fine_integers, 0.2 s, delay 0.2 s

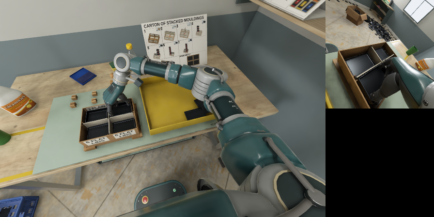R 501 92 81, -5 0 -100, -48 88 2, 55, tips 15 -4 125, 22 90 127, 6 43 74, -10 40 66, -22 39 60. Base. Camera 124 -20 579, 54 -15 -83, -26 -97 0
50105,9176,8091,7628,-30022,-158,5537,1460,-371,12467,2168,8988,12663,595,4345,7404,-1000,4031,6597,-2154,3891,5964,0,0,0

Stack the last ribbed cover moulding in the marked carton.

50104,9116,7963,7631,-30031,-150,7312,1444,-935,12236,1862,9529,12494,607,4342,7372,-1005,4038,6549,-2091,3895,6028,2,4,-2
